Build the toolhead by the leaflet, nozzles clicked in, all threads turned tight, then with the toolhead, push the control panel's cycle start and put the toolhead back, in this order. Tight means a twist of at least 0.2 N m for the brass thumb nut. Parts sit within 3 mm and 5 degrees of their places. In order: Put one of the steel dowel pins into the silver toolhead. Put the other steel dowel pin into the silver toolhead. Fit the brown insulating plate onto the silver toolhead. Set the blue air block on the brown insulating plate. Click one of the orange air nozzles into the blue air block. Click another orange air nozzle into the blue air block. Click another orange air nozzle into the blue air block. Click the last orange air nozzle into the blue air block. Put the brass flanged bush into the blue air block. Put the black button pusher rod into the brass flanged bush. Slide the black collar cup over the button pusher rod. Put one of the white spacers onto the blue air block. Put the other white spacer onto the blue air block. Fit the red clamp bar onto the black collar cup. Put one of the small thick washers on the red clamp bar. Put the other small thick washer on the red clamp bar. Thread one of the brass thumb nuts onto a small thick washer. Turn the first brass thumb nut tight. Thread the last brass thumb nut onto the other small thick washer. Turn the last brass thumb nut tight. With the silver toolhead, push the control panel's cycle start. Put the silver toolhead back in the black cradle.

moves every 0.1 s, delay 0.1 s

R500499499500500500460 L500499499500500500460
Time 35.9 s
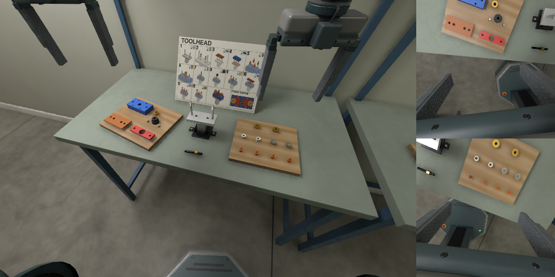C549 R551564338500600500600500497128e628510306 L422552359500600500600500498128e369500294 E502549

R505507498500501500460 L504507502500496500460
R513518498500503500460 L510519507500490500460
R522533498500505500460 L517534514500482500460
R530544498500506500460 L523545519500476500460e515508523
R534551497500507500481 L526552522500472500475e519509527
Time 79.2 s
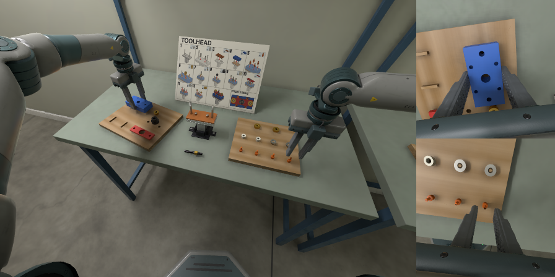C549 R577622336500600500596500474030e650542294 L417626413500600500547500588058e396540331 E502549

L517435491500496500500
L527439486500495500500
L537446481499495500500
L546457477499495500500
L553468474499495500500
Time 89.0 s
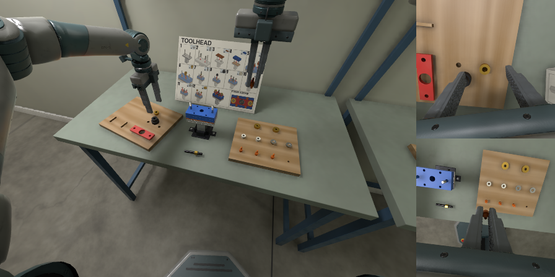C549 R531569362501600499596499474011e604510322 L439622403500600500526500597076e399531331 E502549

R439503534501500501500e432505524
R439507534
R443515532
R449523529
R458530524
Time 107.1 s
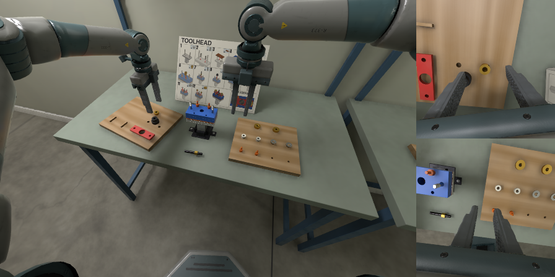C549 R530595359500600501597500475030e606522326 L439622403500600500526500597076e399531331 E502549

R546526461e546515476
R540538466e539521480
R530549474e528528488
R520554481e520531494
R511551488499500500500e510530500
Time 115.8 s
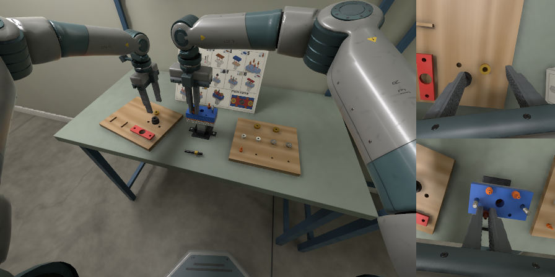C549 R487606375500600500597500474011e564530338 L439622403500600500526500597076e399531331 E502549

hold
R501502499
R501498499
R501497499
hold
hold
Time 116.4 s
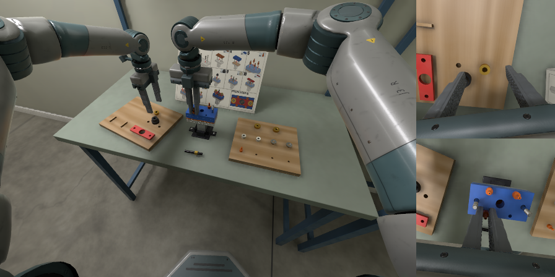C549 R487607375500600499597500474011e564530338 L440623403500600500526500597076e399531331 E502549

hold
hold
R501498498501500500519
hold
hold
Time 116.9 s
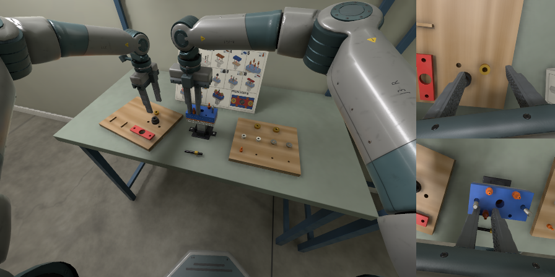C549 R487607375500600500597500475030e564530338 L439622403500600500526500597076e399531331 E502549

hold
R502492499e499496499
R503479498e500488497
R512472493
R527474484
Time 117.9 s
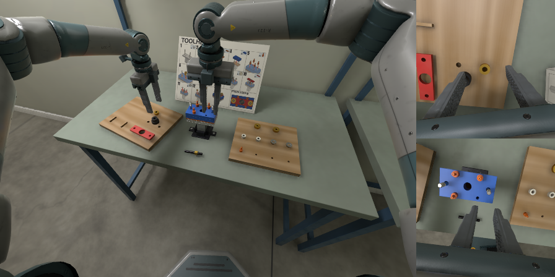C549 R505598365500600501597500475030e581522334 L439622403500600500526500597076e399531331 E502549

R558504465e557500481
R555513466e555507481
R551524469e549514483
R542537474e539522488
R532548480e527528494
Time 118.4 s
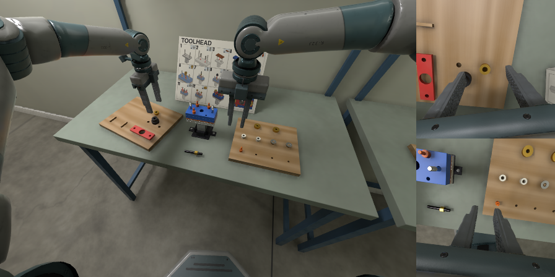C549 R527603352500600501597500475030e605522327 L439622403500600500526500597076e399531331 E502549

R520551487e515531500
R511546492499500500500e507528503
R504534496
R502520497
hold
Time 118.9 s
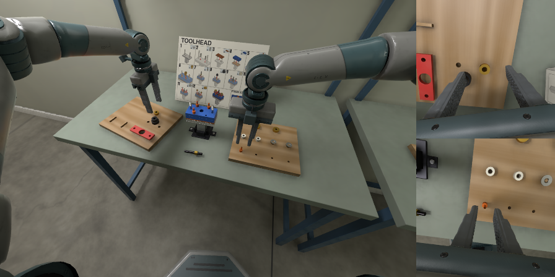C549 R533621348500600500597500475030e613532325 L439622403500600500526500597076e399531331 E502549

hold
hold
R500499499
R500501500
R499509500
R498518500
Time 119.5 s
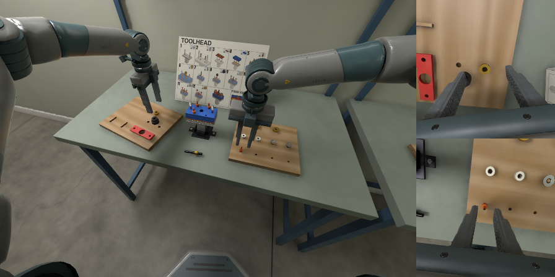C549 R533623348500600500597500475030e613534326 L439622403500600500526500597076e399531331 E502549

R499524500
R499524500
R500520499
R500515499
R500509499
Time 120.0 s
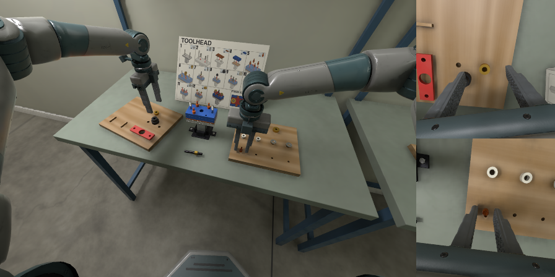C549 R533631349500600500597500475030e612539327 L439623403500600500526500597076e399531331 E502549

hold
hold
hold
hold
R500499499500500500470
hold
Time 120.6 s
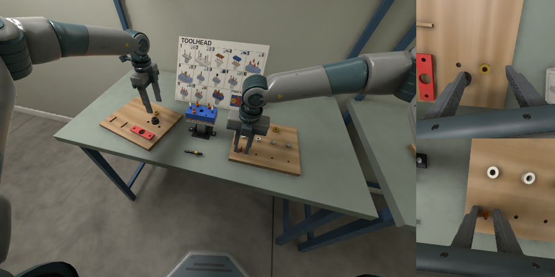C549 R533633349500600500597500475030e611541327 L439622403500600500526500597076e399531331 E502549

hold
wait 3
R501493499
R501482499
R500467499e502479496
R500452499
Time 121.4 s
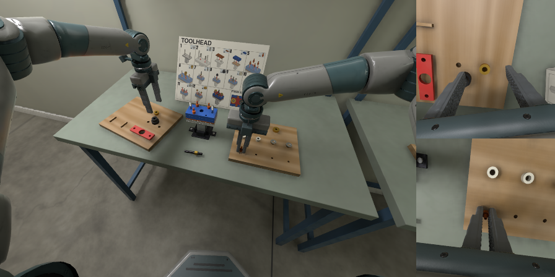C549 R533632349500600500597500474011e612540327 L439623403500600500526500597076e399531331 E502549

R500440498
R500432498
R500428498e500461489
R500427499e498461489
R499426500e496461489
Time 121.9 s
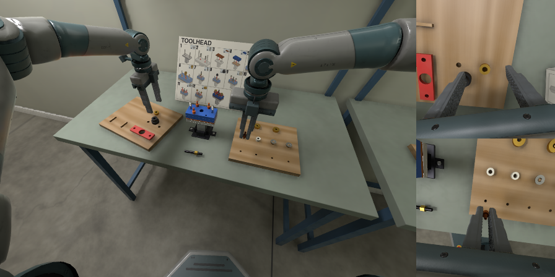C549 R533612349500600500597500475011e613526324 L439622403500600500526500597076e399531331 E502549

R497426501e493463490
R490429505e485466494
R481433512e474469500
R468444521e460474508
R456458529
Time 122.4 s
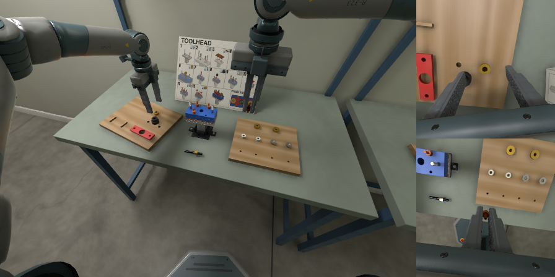C549 R530580351500600500597500475011e610511320 L439622403500600500526500597076e398531331 E502549

R447474535
R443489538
R445503537
R451516533
R461527526
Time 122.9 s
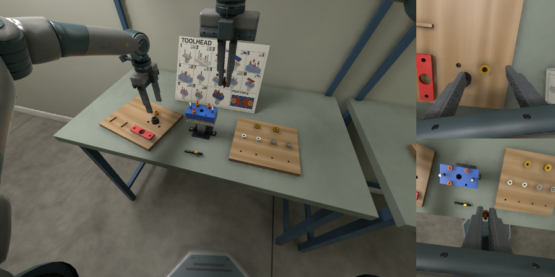C549 R511569364500600499597499475011e587507327 L439622403500600500526500597076e399531331 E502549

R473536518e470520514
R484541511
R493544505
R498545502
R500546500
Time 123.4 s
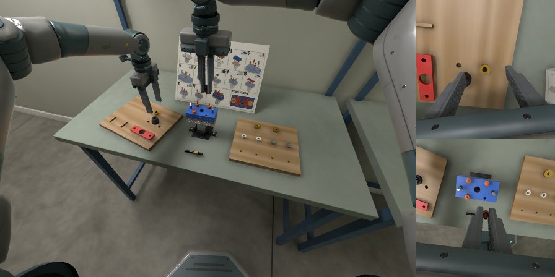C549 R499581371500600499597499475011e575514332 L440622403500600500526500597076e399531331 E502549

R501544499
R501541498
R501532498
R501519499
hold
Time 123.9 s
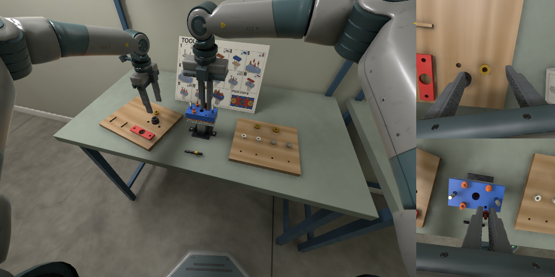C549 R499600372500600500597500474011e575524335 L439622403500600500526500597076e399531331 E502549

hold
hold
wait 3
R502499498
hold
hold
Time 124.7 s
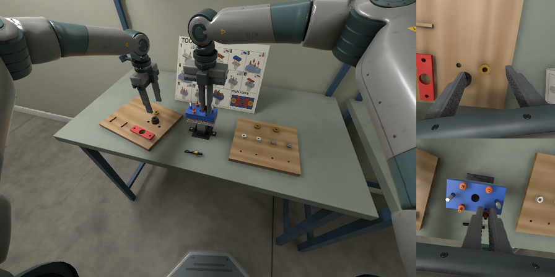C549 R499603372500600500597500475011e576525336 L439622403500600500526500597076e399531331 E502549

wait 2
R500502499
R500504499
R500507499
R501507499
R501507499
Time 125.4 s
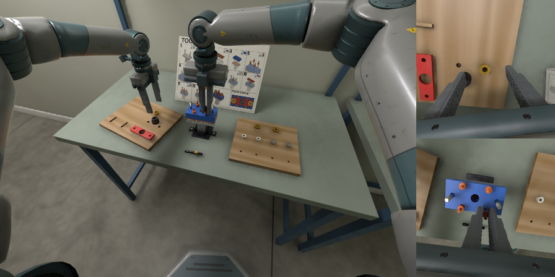C549 R499604372500600500597500475011e576526336 L439622403500600500526500597076e399531331 E502549

R501506499
R501504499
hold
hold
R501504499
R501507499
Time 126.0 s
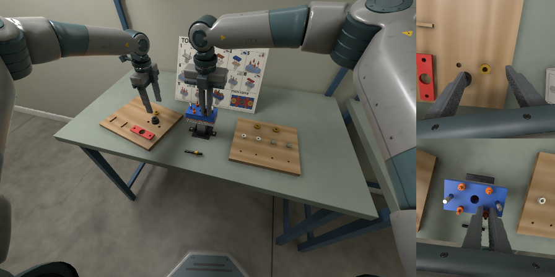C549 R499606372500600500597500475011e576527336 L439622403500600500526500597076e399531331 E502549

R501509499
R501511499
hold
hold
R501501499
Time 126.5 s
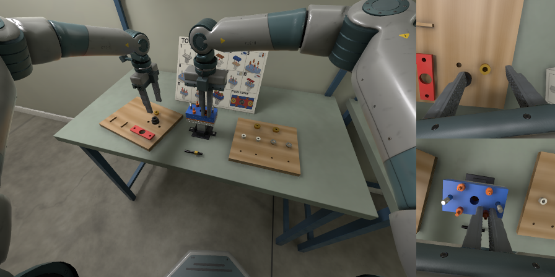C549 R499607372500600500597500474011e575528337 L439622403500600500526500597076e399531332 E502549

R501498499
R501497499
hold
hold
hold
hold
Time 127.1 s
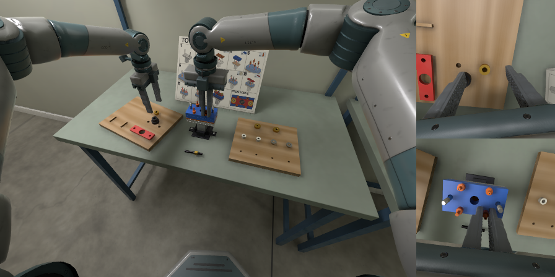C549 R499607372500600500597500474011e576528336 L439622403500600500526500597076e399531331 E502549

R501498498501500500519 L501499499500500500462
hold
hold
hold
R501491499
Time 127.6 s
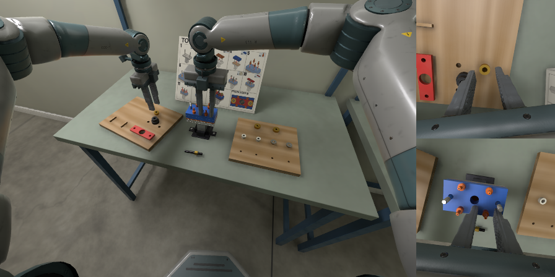C549 R499607372500600501597500474030e576527336 L439622403500600500526500597038e399531331 E502549

R501477499e498488497
R510467497e506481494
R527466494
R545474490
R560485488
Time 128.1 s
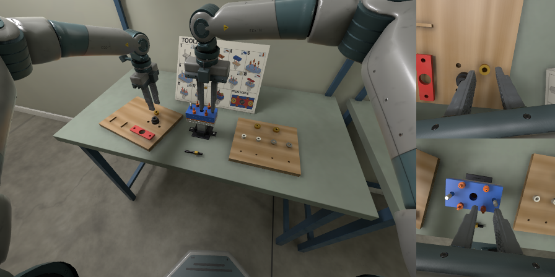C549 R501599371500600501597500474030e578522334 L440623403500600500526500597038e399531331 E502549

R567493487499500500500
R570498487e560501480
R570501486
R569506486
R566515486 L500503498
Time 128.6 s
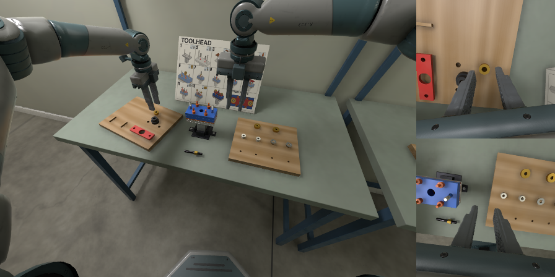C549 R527595367500600501597500474030e602520327 L439622403500600500526500597038e399531331 E502549

R561528487 L500512497
R551541489e539524483 L500520497
R538553492 L499522497
R524556494 L499519498501500500500
R512552496 L499515499e505508504
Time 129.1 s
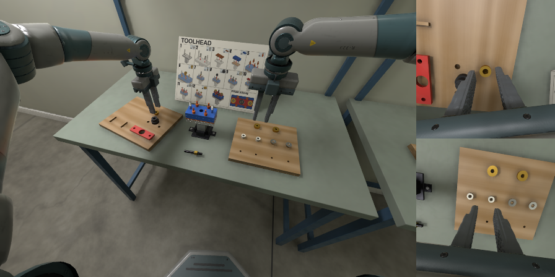C549 R550607363500600500597500474030e621528319 L439627403500600500526500597038e398534332 E502549

R505538497 L499511499
R501522498
hold
hold
L500499498
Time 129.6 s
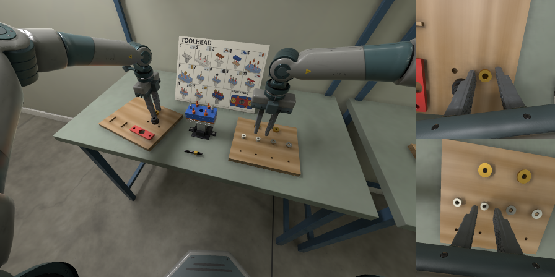C549 R553622362500600500597500474030e624535319 L439632403500600500526500597038e399535332 E502549

R500499499
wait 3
R499499499
hold
hold
L500499499500500500462
hold
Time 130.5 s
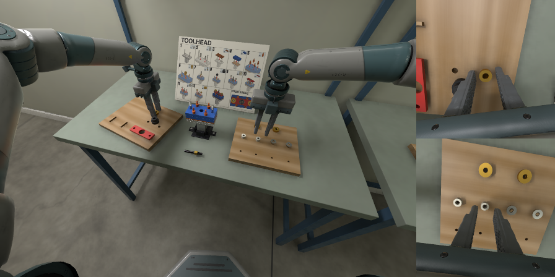C549 R553622362500600500597500474030e624536319 L439632402500600500526500597038e399535332 E502549

hold
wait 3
L500494499
L500484499
L500471499
L501459498
